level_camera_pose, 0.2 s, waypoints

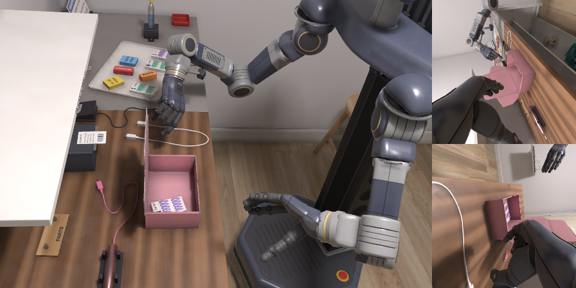R -85 816 942, -54 79 -29, 46 -1 -89, 37, tips 15 11 125, 15 83 125, 6 44 75, -10 41 66, -21 39 60. L 159 720 516, -83 53 -14, 17 0 -98, 96, tips 15 12 123, 21 -106 124, 4 -106 125, -13 -107 122, -28 -104 102. Base. Camera 904, 7 68 73, 100 -10 0
R479704485446579471546499411037t500500500i500500500m500500500r500500500l500500500 L540680379417553486517500402096t500500500i500500500m500500500r500500500l500500500 B500500500

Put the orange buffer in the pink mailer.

R476705499447579470547499412038 L540680379417553485517500402096
